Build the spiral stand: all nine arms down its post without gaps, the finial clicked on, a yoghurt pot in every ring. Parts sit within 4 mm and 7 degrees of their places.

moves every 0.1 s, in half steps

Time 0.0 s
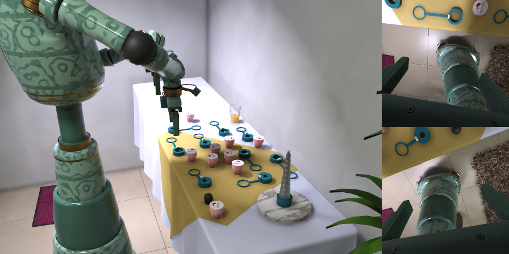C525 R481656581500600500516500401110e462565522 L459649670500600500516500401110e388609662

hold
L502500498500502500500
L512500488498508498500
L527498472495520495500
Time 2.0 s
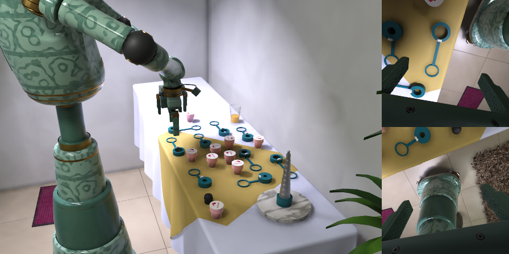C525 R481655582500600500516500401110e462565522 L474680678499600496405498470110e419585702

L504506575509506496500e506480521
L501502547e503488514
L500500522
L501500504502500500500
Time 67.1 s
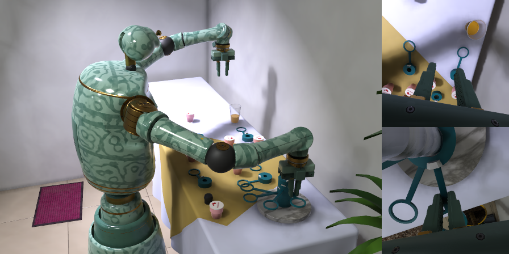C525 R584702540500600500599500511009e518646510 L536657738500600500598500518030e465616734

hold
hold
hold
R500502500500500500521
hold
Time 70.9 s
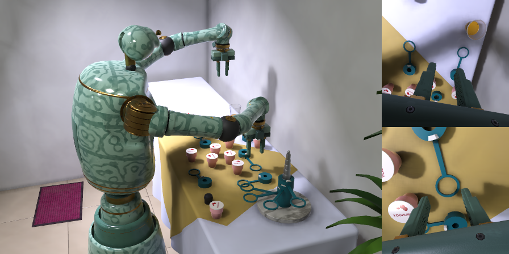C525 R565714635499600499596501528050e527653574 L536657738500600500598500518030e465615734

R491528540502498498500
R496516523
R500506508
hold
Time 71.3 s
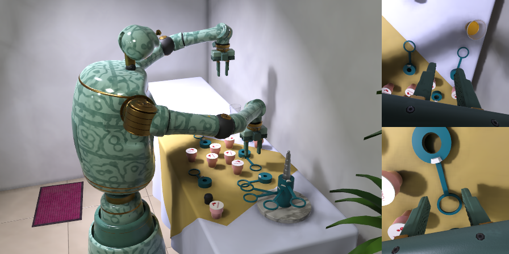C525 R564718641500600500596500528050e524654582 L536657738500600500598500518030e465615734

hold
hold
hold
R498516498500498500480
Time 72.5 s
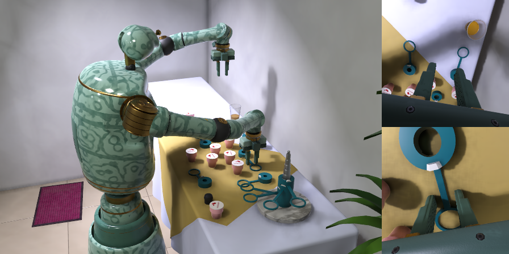C525 R564730641500600500596500529030e520660585 L536656738500600500598500518030e465615734

R500500498500500500470
hold
hold
hold
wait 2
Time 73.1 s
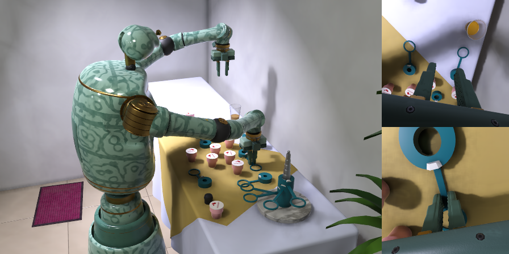C525 R564730641500600500596500529009e521660585 L536657738500600500598500518030e465615734

R499486496
R500470492500498500500
R503444475500496500500
R508426456500494502500
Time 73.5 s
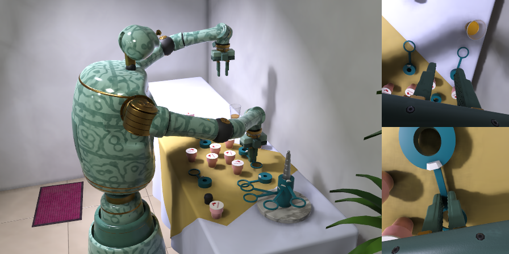C525 R564724639500600499595500531009e524658580 L536657738500600499598500518030e465615734

R512414433500492502500
R513408416500490502500
R513406406500488502500
R516404401500488500500
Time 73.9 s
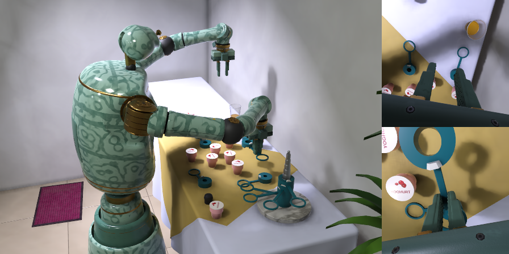C525 R567705622500600500593500538009e531648560 L536657738500600499598500518030e465615734

R516406401500488500500
R516406403500488502500
R516406403498488502500
R516404401498488500500
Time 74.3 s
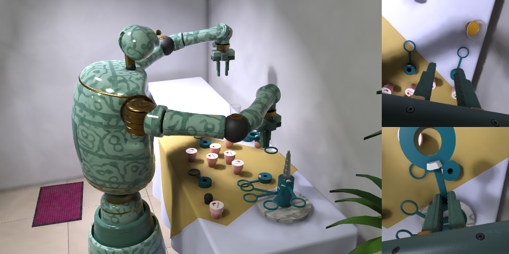C525 R570686602500600500589500546009e531636541 L536657738500600499598500518030e465615734

R516406401500486500500
R515412399500486502500
R517424395500486502500
R518440389500486500500
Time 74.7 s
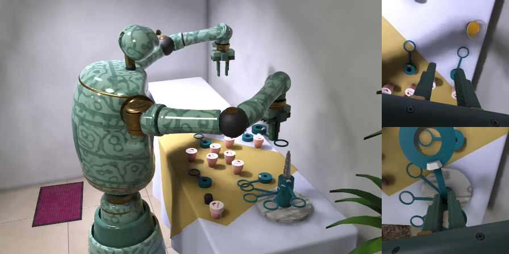C525 R573668581500600500584500555009e527625526 L536657738500600499598500518030e465615734

R520460380500486500500
R520480372500484500500
R522494368500484500500
R522502370500484500500
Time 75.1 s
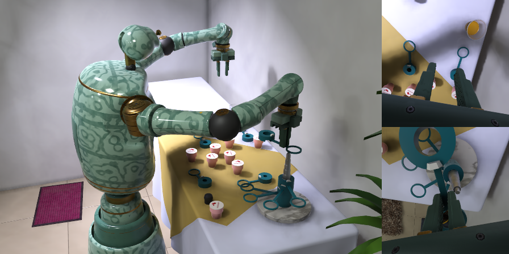C525 R578663554500600500577500564009e520621513 L536657738500600499598500518030e465615734

R520508380500486500500
R515508397500486500500
R510506427498490500500
R507504454498494498500
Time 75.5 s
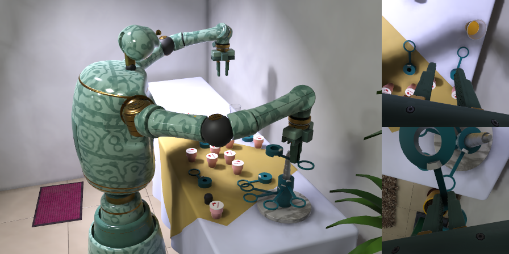C525 R581665533499600500570500571009e515622506 L536656738500600500598500518030e465615734

R504500479
hold
hold
R498498500
R500498502
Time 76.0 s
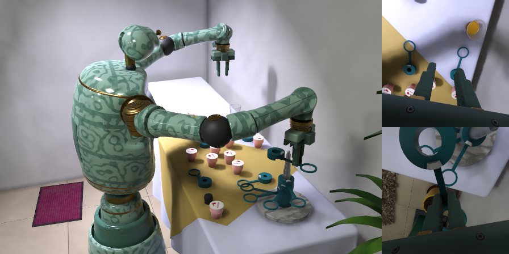C525 R581665530500600499569500572009e515622505 L536657738500600500598500518030e465615734

R510500512502500502500
R524500528
R544502549
R559502564
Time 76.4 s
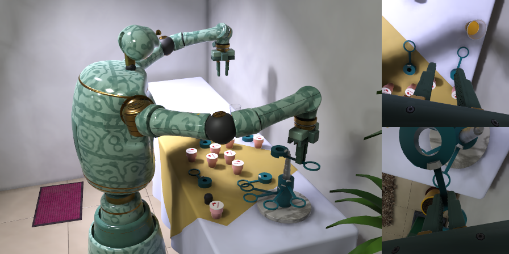C525 R587666535499600500569500572009e520621512 L536656738500600500598500518030e465615734

R557506563
R542512547
R521528525
R508548509
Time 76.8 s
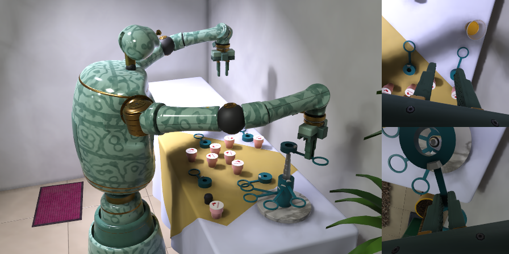C525 R596669545499600500569500572009e527622526 L536657738500600500598500518030e465615734

R500568502
R498576500
R498562500
R498540498
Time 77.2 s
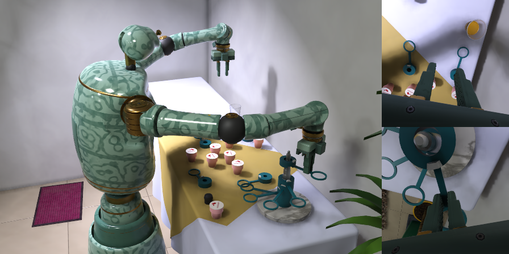C525 R596684546500600500569500572009e527630525 L537657738500600500598500518030e465615734

R498518498
hold
hold
hold
R498502500
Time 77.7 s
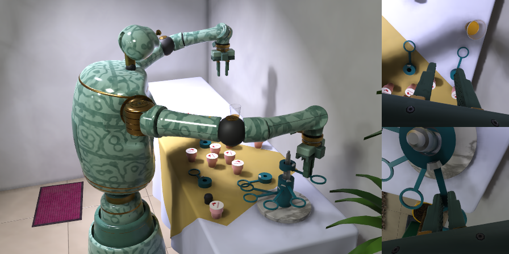C525 R596687546500600500569500572009e527632525 L536657738500600500598500518030e465615734

R498508498
R498520498500502502500
R498528500
R498530500
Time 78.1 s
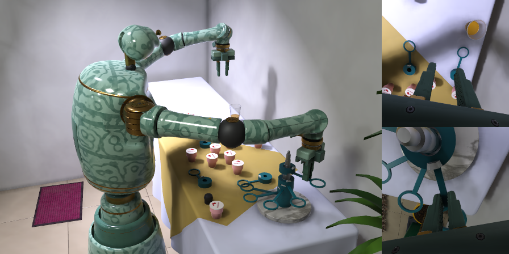C525 R596691546499600500570501571009e527634525 L536657738500600500598500518030e465615734

R498526500
R498522500
R498520500
R500514500
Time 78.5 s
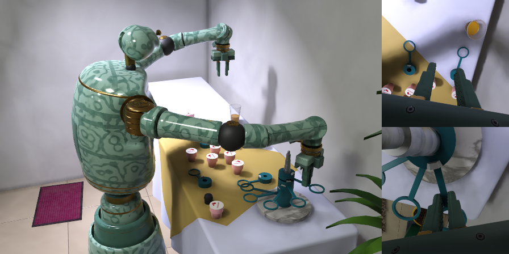C525 R596696546499600500570501571009e527637526 L536657738500600500598500518030e465615734

R500508500
hold
hold
R498502500500500498521
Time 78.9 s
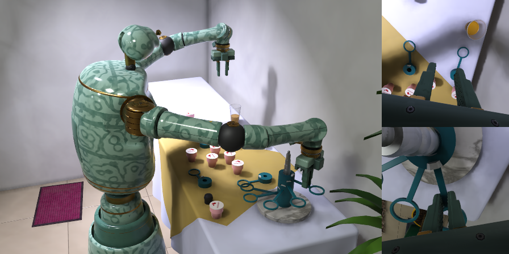C525 R596697546499600500570500571009e527637526 L536657738500600500598500518030e465615734

hold
R498502498
hold
R502490498
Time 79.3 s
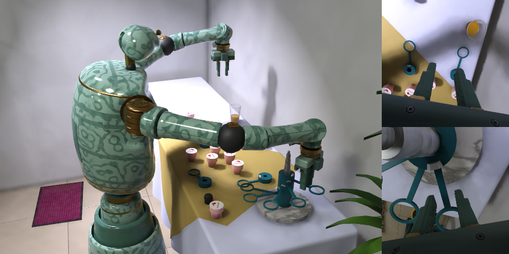C525 R596698546500600500570500571030e527637525 L536657738500600500598500518030e465615734

R505478493
R510464488
R515450485
R516448487500500498520
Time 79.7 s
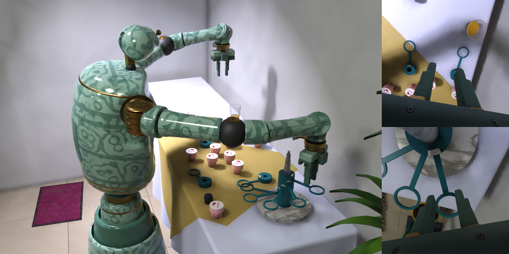C525 R599689543500600500570500571030e528634527 L536657738500600500598500518030e465615734

R512456488
R505472493
R502486498
hold
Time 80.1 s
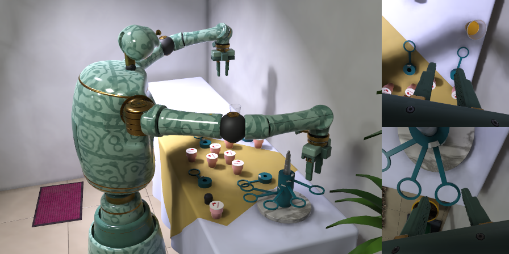C525 R600685542501600500570499571050e529631529 L536657738500600500598500518030e465615734

hold
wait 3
B500503502
B501510510
B502522521
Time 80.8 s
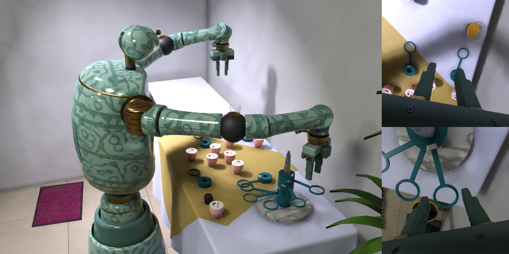C525 R601685545501600500569499572050e529630532 L535656740500600500598500519030e463615736

B503534533
B504544542
B504552551
B504559557
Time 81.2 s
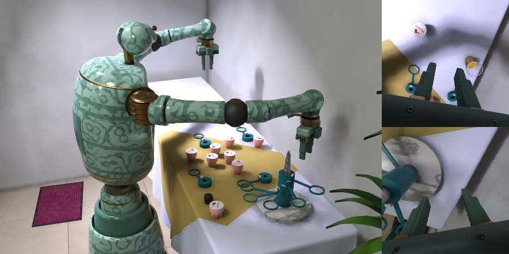C525 R603685585500600500560499580050e534630563 L515657771500600500595500530030e444615758

B504564562
B504567565
B503566565
B503564562
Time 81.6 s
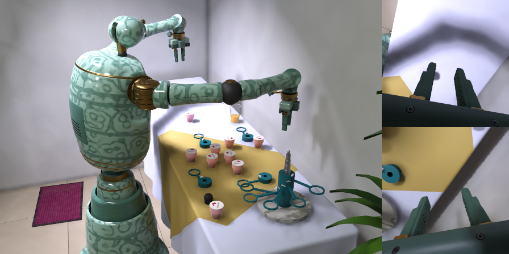C525 R597685648500600500544500590050e533630613 L475657814500600499588500548030e408615787

B504561559
B504554553
B503547546
B503537536
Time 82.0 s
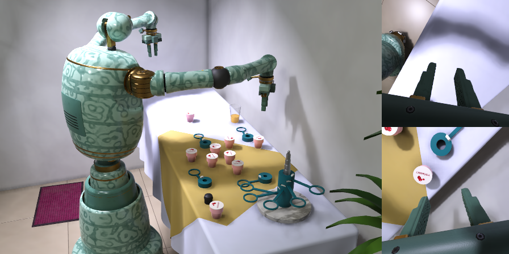C525 R582685699501600500529500596050e525630654 L435657844501600499579500561030e374615806

B503527526
B502515514
hold
hold
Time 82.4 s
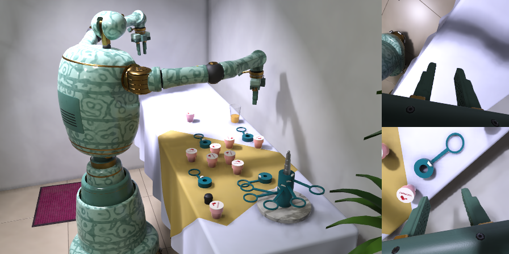C525 R576684715501600500524500597050e521630667 L422657852501600499576500565030e363615811

hold
hold
hold
R498502500500492500500
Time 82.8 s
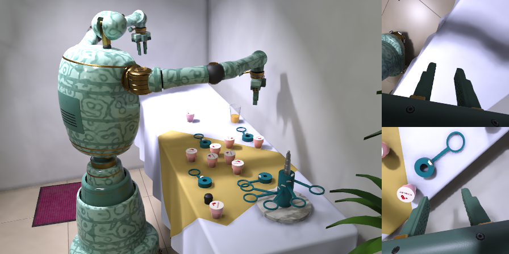C525 R576685714501600500524500597050e521630667 L422657851500600500576500565030e363615811

R496508499500482500500
R492518501500470500500
R489526504500456500500
R487534505500440500500
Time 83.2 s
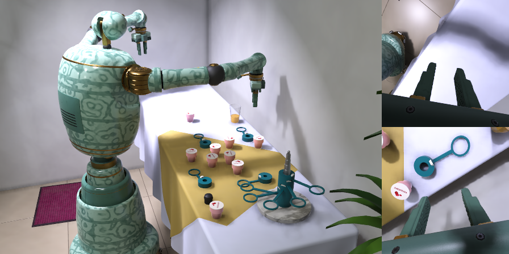C525 R575688714500600500503500600050e521632665 L422657851500600500576500565030e363615811

R485540505500428500500
R483542507500422500500 L500498498
R481544508500420500500
R481544508500420500500
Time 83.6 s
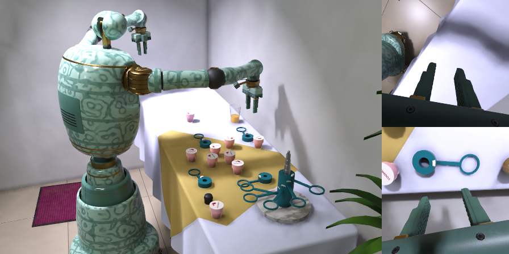C525 R572697716500600500449500586050e522636664 L422657851500600500576500565030e363615811

R481544508500420500500
R481544508500420502500
R481542508500420502500
R483542507502420500500
